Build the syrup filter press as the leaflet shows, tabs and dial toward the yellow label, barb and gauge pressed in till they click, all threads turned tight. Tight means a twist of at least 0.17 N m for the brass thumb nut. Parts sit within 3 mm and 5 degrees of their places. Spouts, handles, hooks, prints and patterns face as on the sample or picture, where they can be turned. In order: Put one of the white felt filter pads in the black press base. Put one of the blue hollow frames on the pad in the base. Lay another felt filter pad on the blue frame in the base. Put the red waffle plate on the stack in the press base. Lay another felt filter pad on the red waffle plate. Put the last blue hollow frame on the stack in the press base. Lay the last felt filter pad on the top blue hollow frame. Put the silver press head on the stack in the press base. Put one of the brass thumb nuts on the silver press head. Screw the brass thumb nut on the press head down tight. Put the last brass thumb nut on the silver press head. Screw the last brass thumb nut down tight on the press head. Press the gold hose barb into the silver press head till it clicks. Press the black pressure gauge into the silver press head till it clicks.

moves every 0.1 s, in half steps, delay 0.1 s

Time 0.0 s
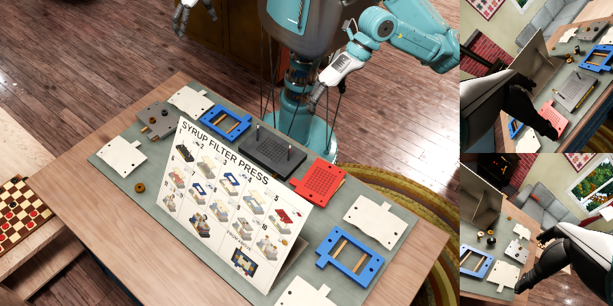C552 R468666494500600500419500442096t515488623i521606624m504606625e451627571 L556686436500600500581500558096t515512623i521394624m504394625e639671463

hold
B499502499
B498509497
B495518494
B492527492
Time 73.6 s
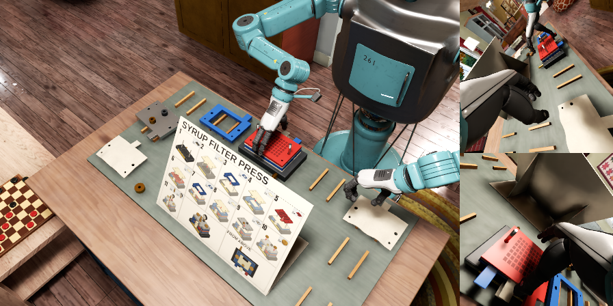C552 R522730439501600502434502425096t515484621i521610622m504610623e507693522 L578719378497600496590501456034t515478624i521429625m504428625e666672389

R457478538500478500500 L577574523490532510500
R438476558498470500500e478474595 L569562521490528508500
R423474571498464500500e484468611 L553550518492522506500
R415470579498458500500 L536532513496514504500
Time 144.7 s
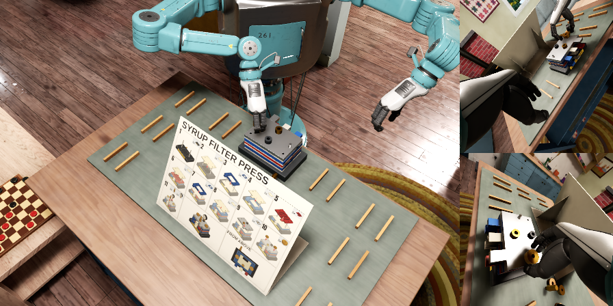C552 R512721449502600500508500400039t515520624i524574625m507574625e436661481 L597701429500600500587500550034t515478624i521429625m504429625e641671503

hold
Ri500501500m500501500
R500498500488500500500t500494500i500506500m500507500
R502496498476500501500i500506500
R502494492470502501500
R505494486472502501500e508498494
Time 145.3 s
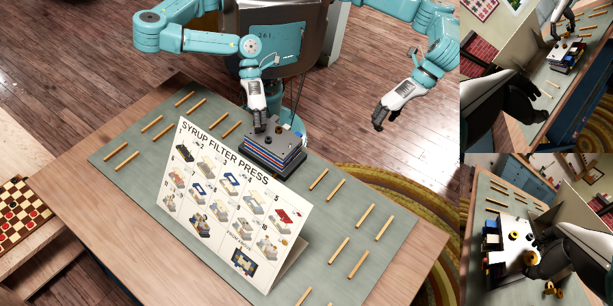C552 R512721448502599489508489401049t515515624i524579625m507580625e436661481 L597701429500600500587500550034t515478624i521429625m504429625e641671503

R515498483482500499500
R525500481
R527500475
R521502471t501504500
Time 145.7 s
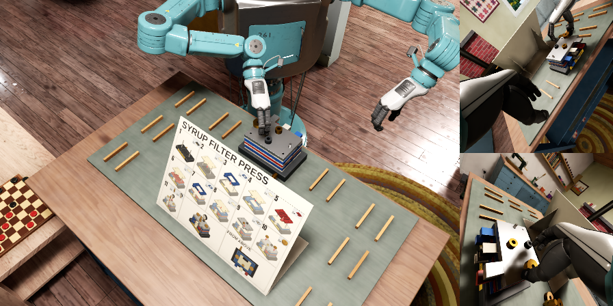C552 R515720444502598479508479403056t515509624i524580625m507581625e440661479 L597701429500600500587500550034t515478624i521429625m504429625e641671503

R507502468t500506500
R493500468
R479500473t498505500
R469502481
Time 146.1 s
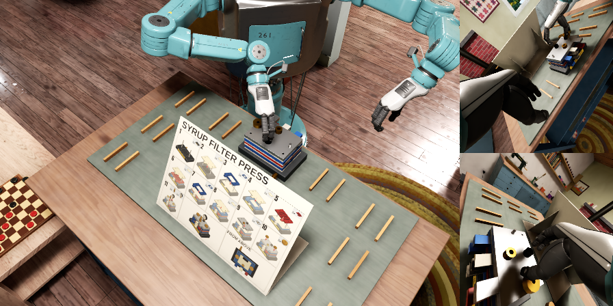C552 R516720438502598479507479403052t518514624i524580625m507581625e442662478 L597702429500600500587500550034t515478624i521429625m504429625e641671503

R462502493t495501500
R462502505t494498500e467498517
R467504519t495494500e469494517
R477504529t497492500
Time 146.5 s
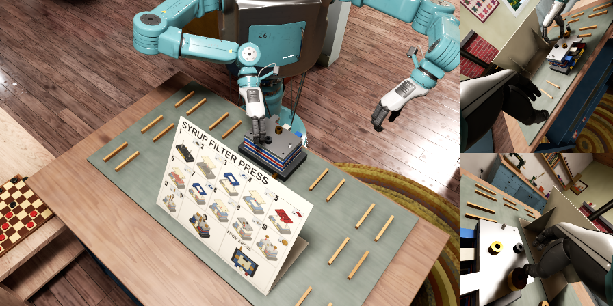C552 R509720437502598478507478403045t515520624i524580625m507581625e436662481 L597702429500600500587500550034t515478624i521429625m504429625e641671503

R493502534t499492500
R507500532t500493500
R519500527t501495500
R529500519t502497500
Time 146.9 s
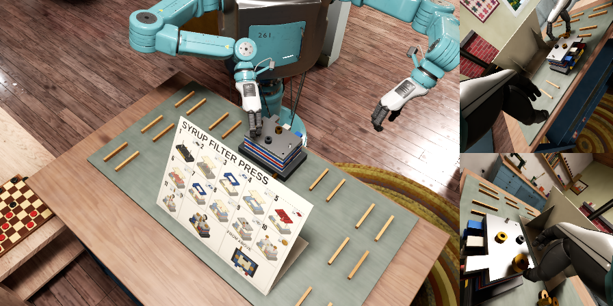C552 R508720443502598478508478403053t512512624i524580625m507581625e433662482 L597701429500600500587500550034t515478624i521429625m504429625e641671503

R536500507t503499500
R536500495t504501500
R531500483
R521500473t503504500e522496491
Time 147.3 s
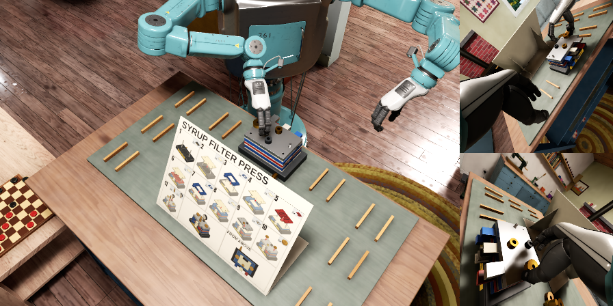C552 R515720444502598479508479403057t514508624i524580625m507581625e440662479 L597701429500600500587500550034t515478624i521429625m504429625e641671503

R507500468t502505501e510498496
R493500468t501506501e498498502
R479500471
R469500479t499504500
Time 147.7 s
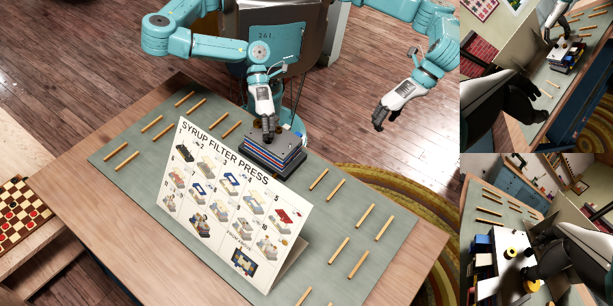C552 R517720438502598479507479403053t519512625i524580625m507581625e442662478 L597701429500600500587500550034t515478624i521429625m504429625e641671503

R464502493t496502499
R462504505t494499499
R467504519t494496500
R475504529t495492500
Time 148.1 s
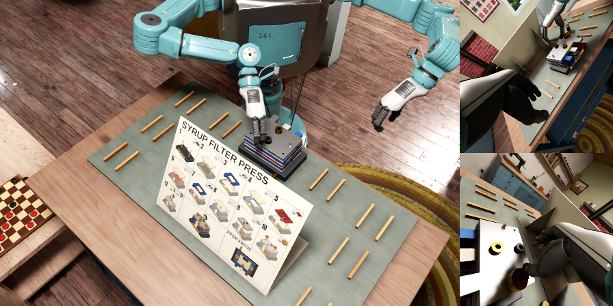C552 R510720436502598479507478403045t516521624i524580625m507581625e437662480 L597702429500600500587500550034t515478624i521429625m504429625e641671503

R491502534t497491500
R505502534t499492500
R519500529t500494500e520496491
R529500521t502496501e531494485
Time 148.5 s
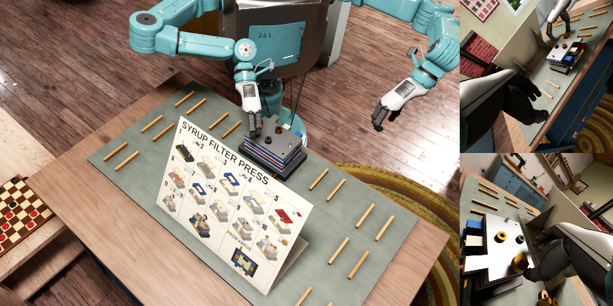C552 R508721443502598479508479403053t512512624i524580625m507581625e433663482 L597701429500600500587500550034t515478624i521429625m504429625e641671503

R534500509t503498501e535494483
R534502497t504501501e537498483
R531500485t504503500
R523500475t504505500
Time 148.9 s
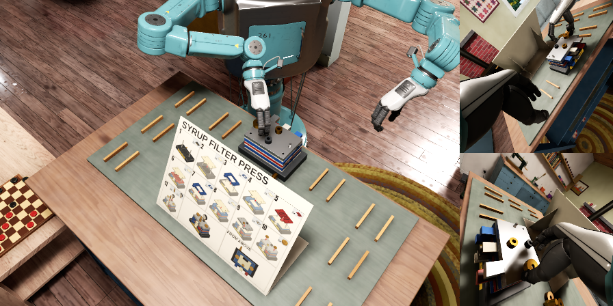C552 R515721444502598479508479403058t513508625i524580625m507581625e440662479 L597701429500600500587500550034t515478624i521429625m504429625e641671503

R509500468t503506500
R495500468t501506500
R483500471t499506500
R473500477
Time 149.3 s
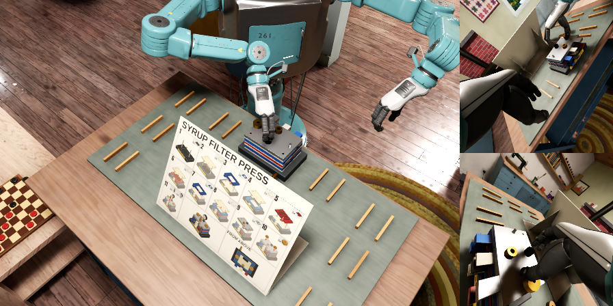C552 R517721438502598479507479403053t519512625i524580625m507581625e442662478 L597701429500600500587500550034t515478624i521429625m504429625e641671503

R464502489t496503500
R460504502t495500500e463494519
R465504517t494497500e469496517
R477502527t495493500
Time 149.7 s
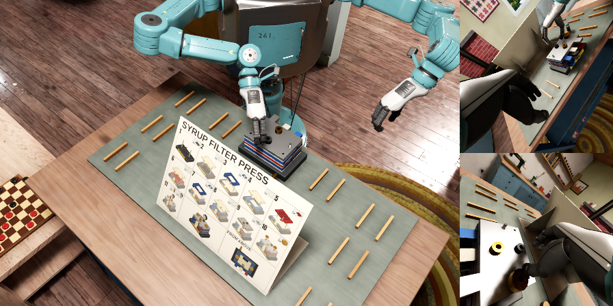C552 R510720436502598478507478403045t517520624i524580625m507581625e437662480 L597701429500600500587500550034t515478624i521429625m504429625e641671503

R493504534t497492500
R505502530t499492500
R505502520t501493500
R504500508t503495500
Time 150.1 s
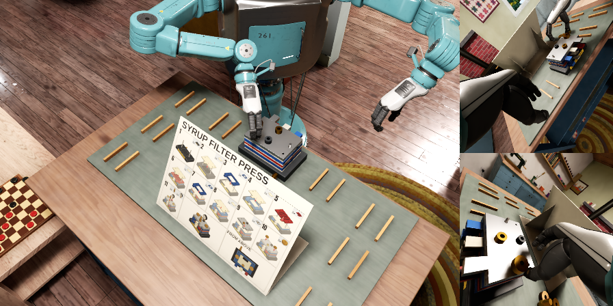C552 R508721442502598479507478403051t511514624i524580625m507581625e434663482 L597701429500600500587500550034t515478624i521429625m504429625e641671503

Rt504497500
Rt504498500
Rt504500500
Rt505501500
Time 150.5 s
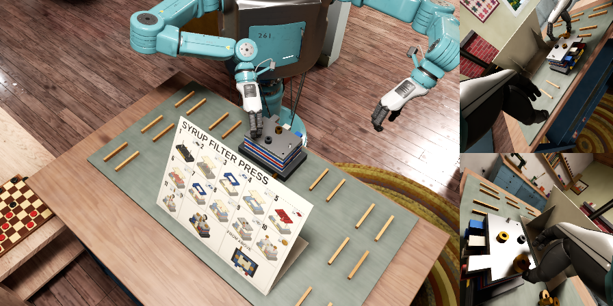C552 R508721443502598479508479403055t513510624i524580625m507581625e434663482 L597701429500600500587500550034t515478624i521429625m504429625e641671503

Rt505502501
hold
Rt505503501
Rt505504500
R508500504t505504500
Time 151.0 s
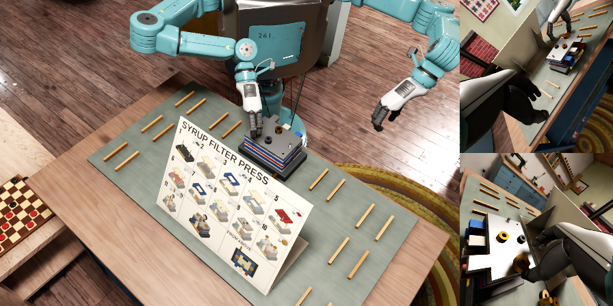C552 R508721443502598479508479403055t514510625i524580625m507581625e434663482 L597701429500600500587500550034t515478624i521429625m504429625e641671503

R518500511t505505500
R530498511
R536498505t506506500
R534500491
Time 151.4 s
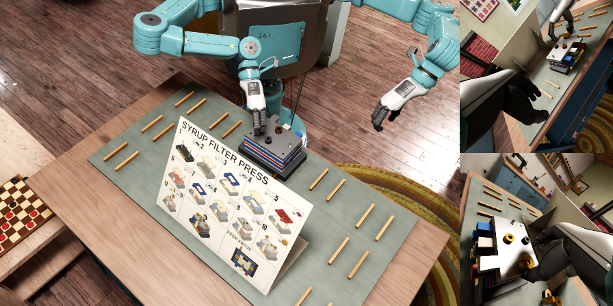C552 R512721445502598479508479403056t515509625i524580625m507581625e437663480 L597701429500600500587500550034t515478624i521429625m504429625e641671503

R529500479t503508500e531496487
R517500473t500506500e520494493
R505500468
R491502472t496499500
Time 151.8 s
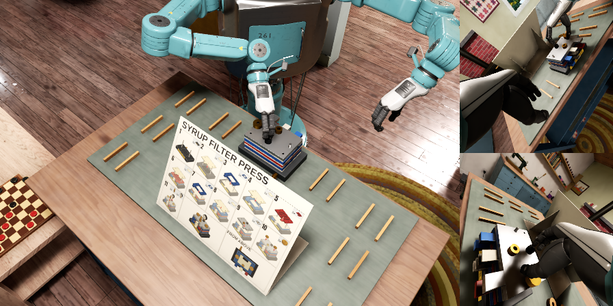C552 R517721441502598479507479403048t519517625i524580625m507581625e443662478 L597701429500600500587500550034t515478624i521429625m504429625e641671503

R479500475t496497499
R469500483t496496499
R462502495t495495500
R462502509t494493500
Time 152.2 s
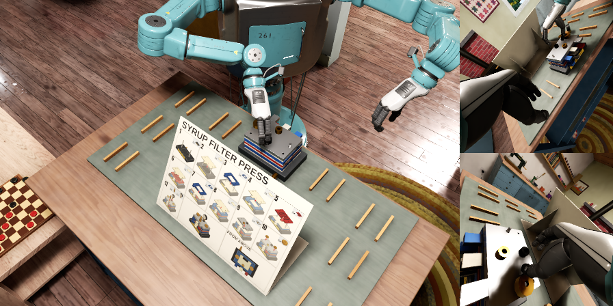C552 R513721436502598478507478403046t519519624i524580625m507581625e440663479 L597702429500600500587500550034t515478624i521429625m504429625e641671503

R467504521t493491500
R479504531t495489500
R493502536t498490500e494496506
R507500532t500494500e506492498
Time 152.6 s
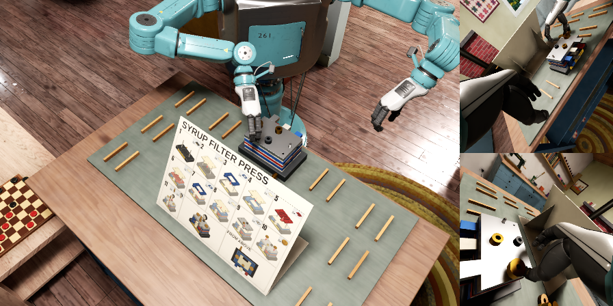C552 R507721440502598479507479403053t512512624i524580625m507581625e433663482 L597701429500600500587500550034t515478624i521429625m504429625e641671503

R519500527t503500500
R527502517t503504500
R534500507
R532500493t502504501
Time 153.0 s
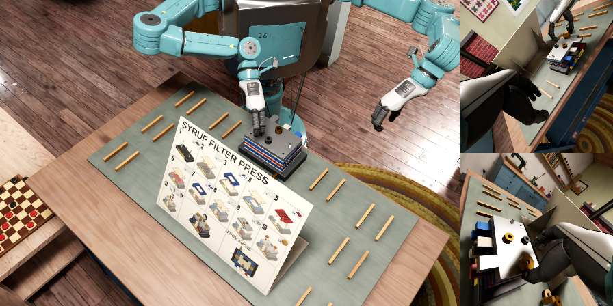C552 R511721445502598479508479403056t513509624i524580625m507581625e436663481 L597701429500600500587500550034t515478624i521429625m504429625e641671503

R527500481t503505501
R517500481t503507501
R506500488t502508500
R500500494t500508500
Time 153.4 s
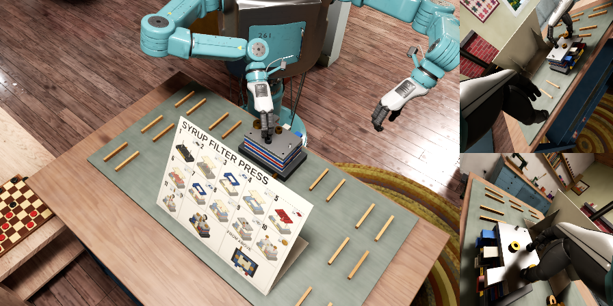C552 R517721443502598479508479403055t517511625i524580625m507581625e442663478 L597701429500600500587500550034t515478624i521429625m504429625e641671503

hold
Rt498505499
Rt497504499
R498492500t497504499i500496500m500495500
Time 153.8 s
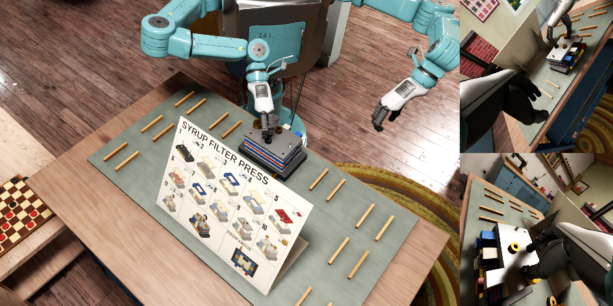C552 R517721442502598479507479403050t518515624i524580625m507581625e442663478 L597701429500600500587500550034t515478624i521429625m504429625e641671503

R498478500t497503500
R496474500500490500500t497501500i500499500m499500500
R494480502502474500500t498510499i499496500m500498500e463484521
R492492504504456502500t499518497i499492499m500493499e449492528
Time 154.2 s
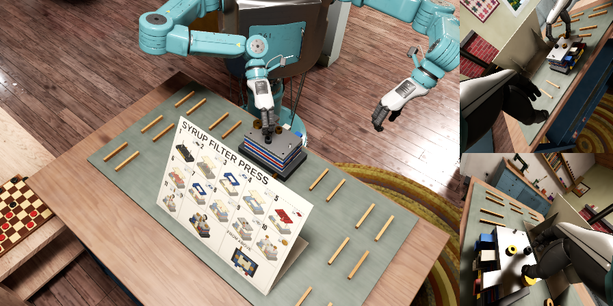C552 R517718442503598479512479403045t518517624i524577625m506578625e441661479 L597702429500600500587500550034t515478624i521429625m504429625e641671503

R492498506508440502500t500522495i499490498m500490497e439498536
R492502508510428504500t499493501i500502500m500501500e436498540
R490502508510422504500e449492538
R492500508508424504500e467484529
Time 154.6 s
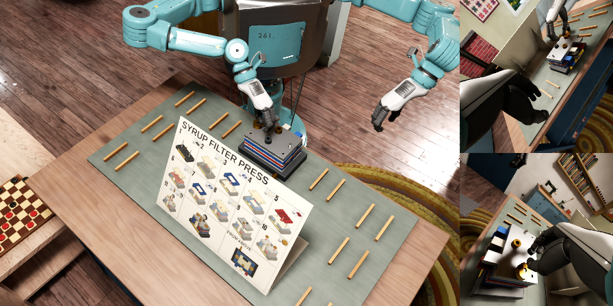C552 R515717444507599487553485417028t516529623i523571624m506572624e429660485 L597702429500600500587500550034t515478624i521429625m504429625e641671503

R494500506506430504500m500502501e485476517
R494500504504436504500
R494500504504436506500e498522496
R496500508504434508500e503550486
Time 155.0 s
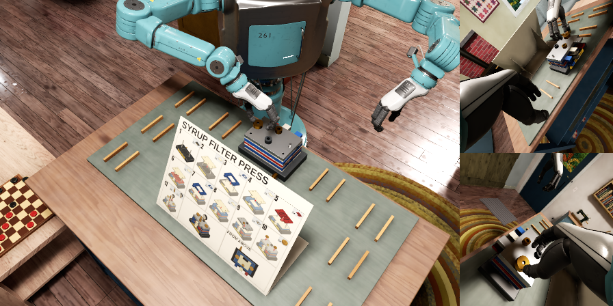C552 R513717445508600495587490451042t515519624i523575625m506576625e424657489 L597702429500600500587500550034t515478624i521429625m504429625e641671503

R496500510504428508500e511554480
R496500510502424508500e525542475
R496500510502428508500e531524475
R498502510500438506500e533512477
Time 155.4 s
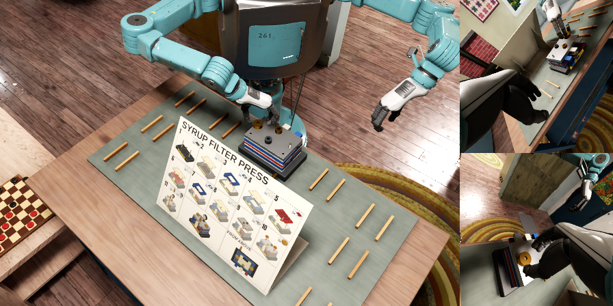C552 R512717447504600500600496499042t515518624i523575625m506576625e427666486 L597702429500600500587500550034t515478624i521429625m504429625e641671503

R498506508500454506500
R498512504498470504500
R498518502498484502500
R500524500500492502500t500501500
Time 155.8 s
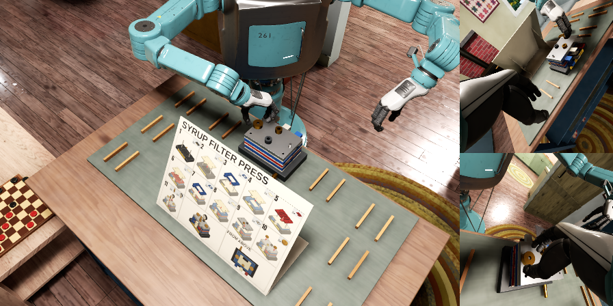C552 R511719449501600500596499529042t515518624i523575625m506576625e433669482 L597701429500600500587500550034t515478624i521429625m504429625e641671503

R500520500t500507500i500495500m500494500
Rt500512500i500489500m500488500
Rt500512500i500489500m500488500
Rt500507500i500492500
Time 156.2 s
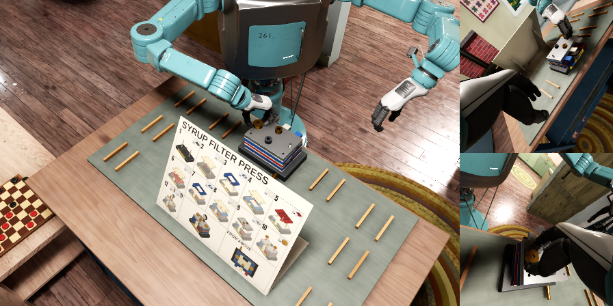C552 R511722449500600500595500531027t515526624i524568625m506568626e434670481 L597701429500600500587500550034t515478624i521429625m504429625e641671503

Rt501508498i500498499m500497498
Rt502520493i499493497m499491495
Rt503530487i498488495m499486493
hold
Rt503530488i498485495m500483493
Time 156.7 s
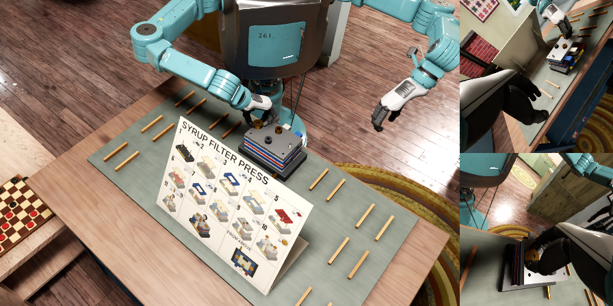C552 R511722449500600500595500531022t515529624i524566625m506567625e434670481 L597702429500600500587500550034t515478624i521429625m504429625e641671503

Ri498485496
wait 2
R500498500500502500500
R500498500500514500500
R500500500500526500500
R500500500500532500500
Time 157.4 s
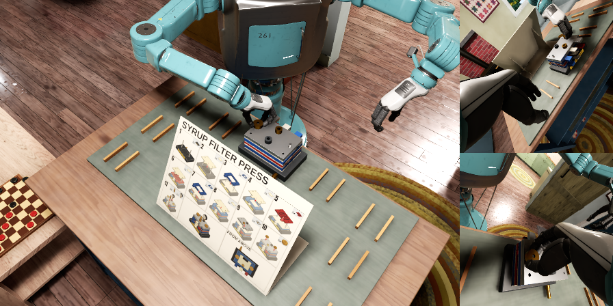C552 R511722449500600500596500527022t516529624i524565625m507567625e433670481 L597702429500600500587500550034t515478624i521429625m504429625e641671503

R500498500500534500500
R500498500500534500500e479482515
R500500500498534500500
R500498500498532500500
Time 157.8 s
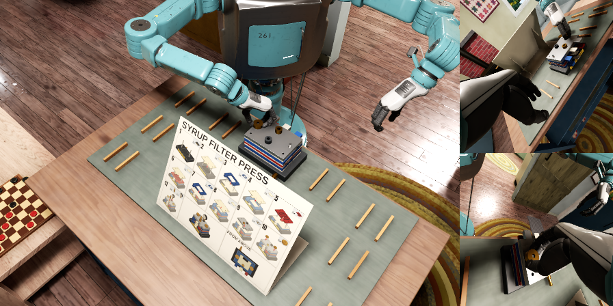C552 R511722449500600501600500503022t516529624i525565625m507567625e429668484 L597701429500600500587500550034t515478624i521429625m504429625e641671503

R500498500500532500500
R500500500500534498500
R500498500500534500500
R500498500500532500500e498476506
